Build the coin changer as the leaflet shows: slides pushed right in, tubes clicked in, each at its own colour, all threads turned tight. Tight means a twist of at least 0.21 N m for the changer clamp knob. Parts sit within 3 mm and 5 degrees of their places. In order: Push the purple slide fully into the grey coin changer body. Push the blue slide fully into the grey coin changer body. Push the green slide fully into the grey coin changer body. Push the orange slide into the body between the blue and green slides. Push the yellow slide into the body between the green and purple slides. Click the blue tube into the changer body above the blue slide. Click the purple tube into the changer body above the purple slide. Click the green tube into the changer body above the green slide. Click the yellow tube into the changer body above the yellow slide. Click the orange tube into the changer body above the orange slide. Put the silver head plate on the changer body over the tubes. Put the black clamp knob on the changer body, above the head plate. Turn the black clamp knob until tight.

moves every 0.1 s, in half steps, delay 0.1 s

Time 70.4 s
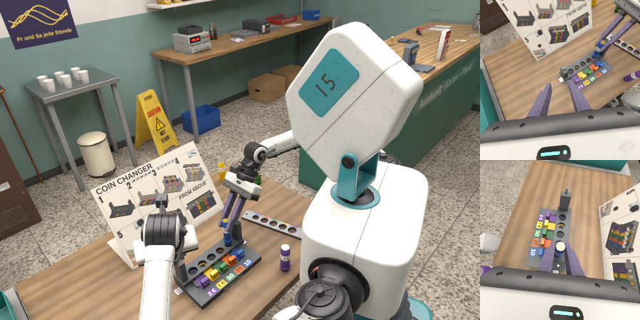C532 R476688450457580458430500572023e570635516 L446660396482584552595500533044e464639295

R500508500
R500510500
R500510500
R500510500
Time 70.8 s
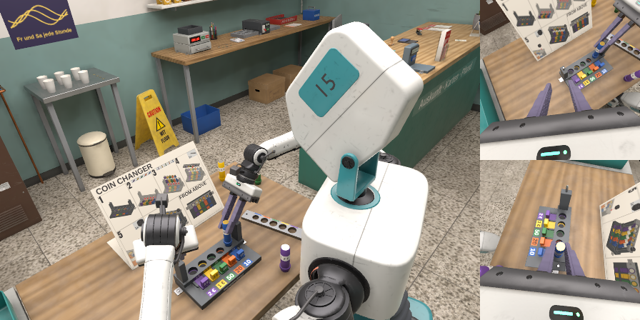C532 R475690450457580459430500572023e569636516 L446660396482584552595500533044e464639295

R500510500
R500512500
R502510500
R500510500
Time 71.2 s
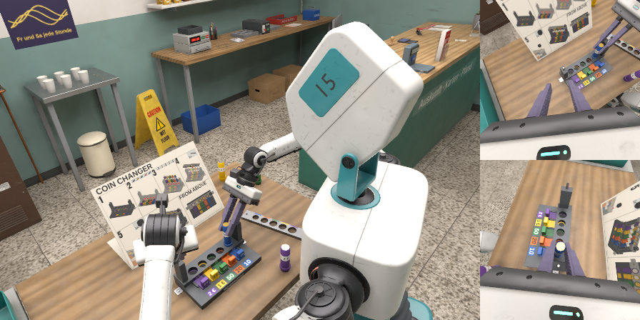C532 R476693450457580459430500572023e569637516 L446660396482584552595500533044e464639295

R500510500
R500514500
R500518500
R500524502
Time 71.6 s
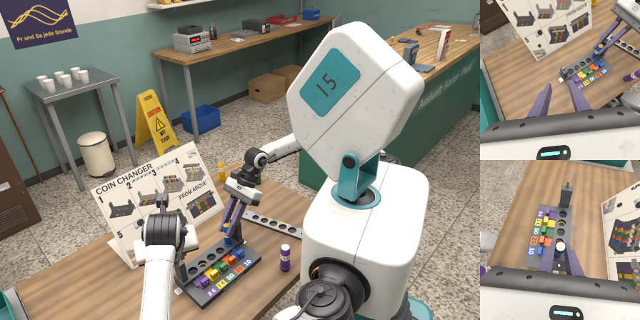C532 R476693450457580459430500572023e569637516 L446660396482584552595500533044e464639295

R500528502
R500534500
R500538500
R500544500
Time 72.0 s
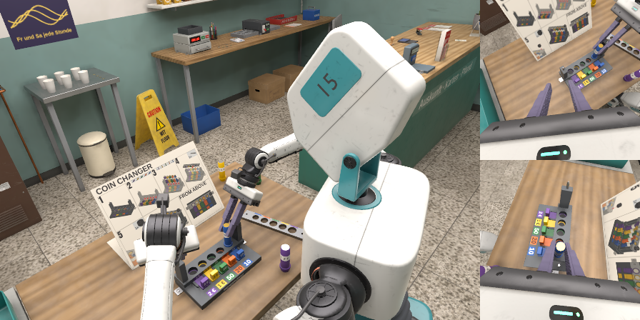C532 R476693450456580458430499572023e570638516 L447659395482584552595500533044e464639295

R500548500
R498500500
R498500500502500498500
R498500500
